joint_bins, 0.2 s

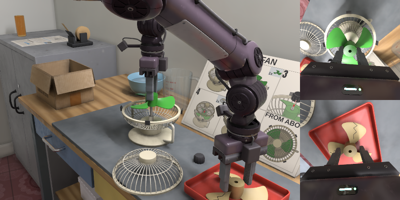R joints 88 36 -129 56 -54 19 -149, 579 -374 51, 0 0 -100, 100 -6 0, 55. L joints 96 -2 -115 66 -69 16 119, 534 -28 158, 0 0 -100, 64 76 0, 36. Torso joints 767. Base. Camera 141 -818 483, 41 84 -36, 90 -44 0

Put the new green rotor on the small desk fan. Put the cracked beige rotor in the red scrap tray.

131 129 128 131 126 128 128 127 126 128 127 127 129 127 128 0 128 128 128 128
